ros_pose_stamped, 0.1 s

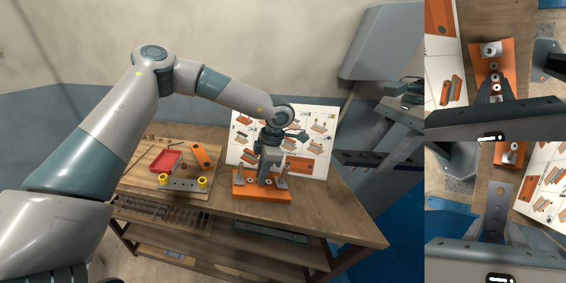R 590 -282 197, 0 0 -100, 97 25 0, 56. L 544 -2 54, -1 0 -100, -96 -27 1, 23. Base. Head 22 33. Camera 139 32 463, 77 31 -55, 37 -93 0
right_pose: {position: {x: 0.5896, y: -0.2819, z: 0.1970}, orientation: {x: -0.612, y: -0.791, z: -0.001, w: 0.000}}
right_gripper: {position: 0.0560}
left_pose: {position: {x: 0.5442, y: -0.0017, z: 0.0536}, orientation: {x: 0.796, y: -0.606, z: -0.001, w: 0.003}}
left_gripper: {position: 0.0228}
base: {forward: 0.0000, left: 0.0000, turn_left: 0.000}
head: {pan: 0.375, tilt: 0.583}

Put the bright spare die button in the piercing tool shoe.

right_pose: {position: {x: 0.5892, y: -0.2810, z: 0.2017}, orientation: {x: -0.612, y: -0.791, z: 0.000, w: -0.001}}
right_gripper: {position: 0.0456}
left_pose: {position: {x: 0.5424, y: 0.0026, z: 0.0540}, orientation: {x: 0.790, y: -0.613, z: 0.001, w: 0.000}}
left_gripper: {position: 0.0000}
head: {pan: 0.373, tilt: 0.584}
